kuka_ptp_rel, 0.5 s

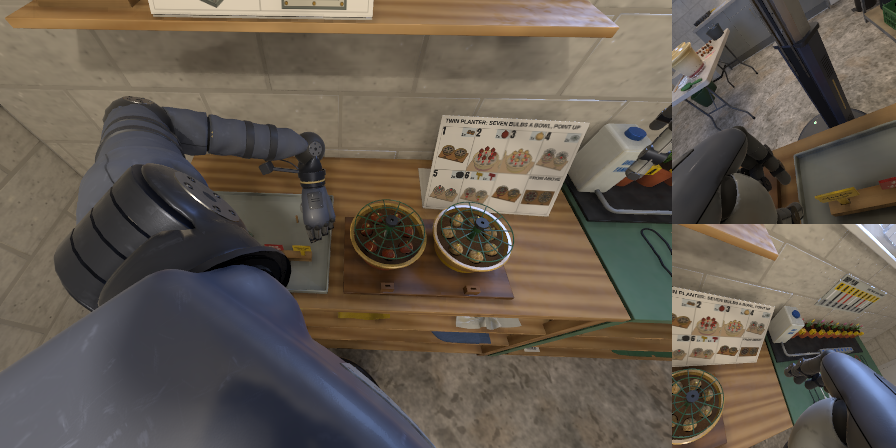R joints 98 20 -70 97 -116 102 -111, 553 -27 539, 0 0 -100, 100 0 0, 96, tips 15 -12 123, 21 106 124, 4 106 125, -13 107 122, -28 104 102. L joints 23 75 -53 101 107 -77 -107, 303 361 145, -6 3 -100, 51 86 -1, 11, tips 15 -28 124, 15 -64 125, 6 -44 74, -10 -40 66, -22 -39 60. Torso joints 924. Base. Head 46 57. Camera 98 51 762, 37 39 -84, 73 -69 0

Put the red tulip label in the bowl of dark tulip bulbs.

R: PTP_REL {A1 -0.01, A2 -0.01, A3 -0.01, A4 -0.05, A5 -0.01, A6 -0.03, A7 -0.03}
L: PTP_REL {A1 -7.04, A2 4.89, A3 -3.42, A4 -1.30, A5 -3.44, A6 1.07, A7 -18.32}
L: GRIP(11.3)
